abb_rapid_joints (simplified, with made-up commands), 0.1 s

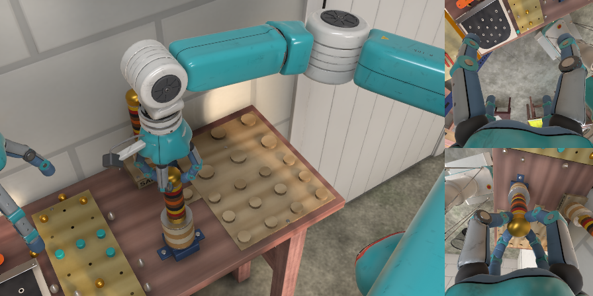R joints 91 18 -61 70 85 -101 126, 487 4 202, 0 -1 -100, 55 -84 1, 27, tips 0 -20 121, 20 0 121, 0 21 121, -21 0 121. L joints 118 58 -93 75 -60 98 -50, 507 249 374, 0 0 -100, 0 -100 0, 126, tips 0 73 123, 73 0 123, 0 -73 123, -73 0 123. Torso joints 437. Camera 109 336 819, 42 -52 -74, -79 -61 -2
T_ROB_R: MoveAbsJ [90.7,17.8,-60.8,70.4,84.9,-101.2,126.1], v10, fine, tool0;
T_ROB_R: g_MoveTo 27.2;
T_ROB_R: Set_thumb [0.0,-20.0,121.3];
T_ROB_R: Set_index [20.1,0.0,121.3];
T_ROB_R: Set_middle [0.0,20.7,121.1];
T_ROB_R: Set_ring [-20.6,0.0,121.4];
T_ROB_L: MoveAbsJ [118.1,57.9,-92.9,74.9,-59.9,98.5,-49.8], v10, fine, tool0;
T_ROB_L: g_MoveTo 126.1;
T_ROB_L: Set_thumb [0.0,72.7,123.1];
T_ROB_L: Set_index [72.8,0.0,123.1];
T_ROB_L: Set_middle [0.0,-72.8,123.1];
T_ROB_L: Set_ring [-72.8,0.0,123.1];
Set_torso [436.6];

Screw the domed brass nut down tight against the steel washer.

T_ROB_R: MoveAbsJ [90.1,17.4,-59.6,70.1,84.0,-102.2,149.7], v50, fine, tool0;
T_ROB_R: g_MoveTo 12.3;
T_ROB_R: Set_thumb [0.0,7.6,101.9];
T_ROB_R: Set_index [-18.9,2.0,87.8];
T_ROB_R: Set_middle [1.5,-18.3,88.1];
T_ROB_R: Set_ring [17.0,2.0,93.4];
